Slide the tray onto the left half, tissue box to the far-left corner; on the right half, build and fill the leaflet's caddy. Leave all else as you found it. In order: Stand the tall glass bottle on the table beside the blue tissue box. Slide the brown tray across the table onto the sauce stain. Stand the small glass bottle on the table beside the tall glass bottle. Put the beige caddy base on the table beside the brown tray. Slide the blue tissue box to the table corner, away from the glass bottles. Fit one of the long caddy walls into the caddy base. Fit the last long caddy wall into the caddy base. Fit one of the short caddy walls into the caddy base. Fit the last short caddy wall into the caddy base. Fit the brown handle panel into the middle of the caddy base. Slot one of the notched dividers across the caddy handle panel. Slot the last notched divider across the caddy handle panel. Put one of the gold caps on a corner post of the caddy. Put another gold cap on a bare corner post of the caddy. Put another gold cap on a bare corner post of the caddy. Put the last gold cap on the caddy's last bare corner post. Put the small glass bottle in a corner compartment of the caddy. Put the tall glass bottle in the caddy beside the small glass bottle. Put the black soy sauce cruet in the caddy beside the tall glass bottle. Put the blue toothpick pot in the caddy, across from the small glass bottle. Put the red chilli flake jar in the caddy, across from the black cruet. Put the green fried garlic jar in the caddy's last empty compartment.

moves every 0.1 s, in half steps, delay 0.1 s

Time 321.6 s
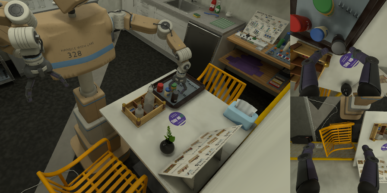C546 R412636382500600500577500564126t500426646i500574647e356563399 L572722480500600500595500469056t500537646i500464646e538627516

hold
L496502501
hold
hold
Lt500494500i500506500
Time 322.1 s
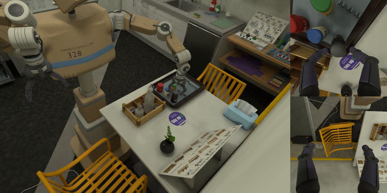C546 R411636382500600500577500564126t500426646i500574647e356563399 L572724480500600500595500469056t500537646i500464646e538628515

Lt500488500i500512500
Lt500488500
Lt500497499i500505499
Lt500491497i500516495
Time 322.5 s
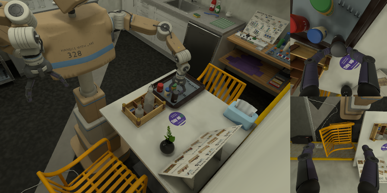C546 R411636382500600500577500564126t500426646i500574647e356563399 L572724480500600500595500469040t500528646i500471647e538628515

Lt500482494i500528490
Lt500477492i500533487
hold
L496492501t500476491i500533486
L496476500
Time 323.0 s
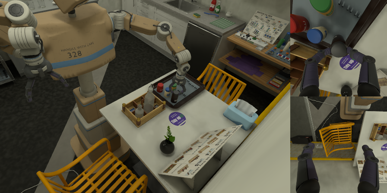C546 R412636382500600500577500564126t500426646i500574647e356563399 L572724480500600500595500469037t500527645i500474646e538628515

L493458498
L481436495
L468422489
L443420475e498452507
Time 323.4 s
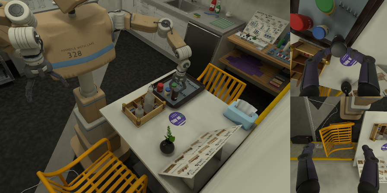C546 R412636382500600500577500564126t500426646i500574647e356563399 L569713478500600499595499469037t500527645i500474646e539621519

L422434466e497456497
L405448456e494462485
L402464453e492470473
L402480453
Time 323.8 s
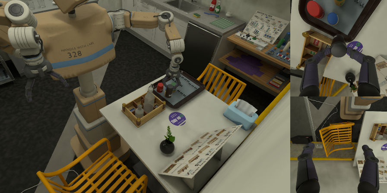C546 R411636382500600500577500564126t500426646i500574647e357563399 L553703470501600499595499469036t500527645i500474646e539613519

L408494457e488492453
L427512468e487494456
L446528478501500502500e490504463
L471534492e494518472
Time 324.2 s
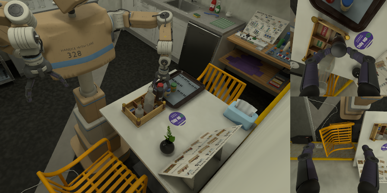C546 R411636382500600500577500564126t500426646i500574647e357564399 L538705463501600500595499469036t500527645i500474646e537612511

L489526498e499520486
L498514501
L499504503
hold
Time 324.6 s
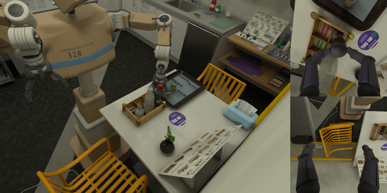C546 R411636382500600500577500564126t500426646i500574647e356563399 L537710462500600500595500469036t500527645i500474646e537614510

hold
L498506501
L500520500
L498536501
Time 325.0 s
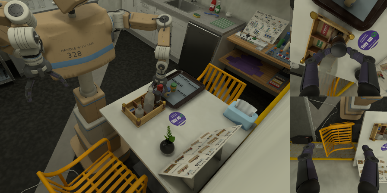C546 R411636382501600500577500564126t500426646i500574647e356563399 L537712462500600500595500469036t500527645i500474646e537616509

L498546501
L499544503
L497536503
L496524501
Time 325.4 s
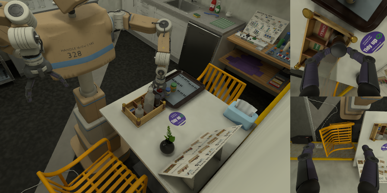C546 R411636382500600500577500564126t500426646i500574647e356563399 L537721462500600500595500469036t500527645i500474646e536622508

L496516501
L498506501
hold
hold
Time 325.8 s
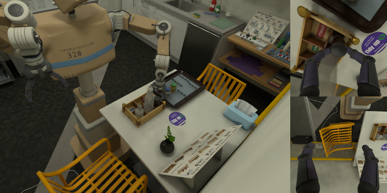C546 R411636382501600500577500564126t500426646i500574647e356563399 L537724462500600500595500469036t500527645i500474646e536624507

hold
Lt500488497i500518495
Lt500499500i500501500
Lt500502500i500498500
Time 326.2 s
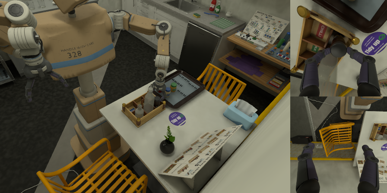C546 R411636382500600500577500564126t500426646i500574647e356563399 L537724462500600500595500469039t500528646i500472646e536624507

Lt500504500i500496500
Lt500506500i500494500
Lt500506500i500493500
Li500495500
Li500498500
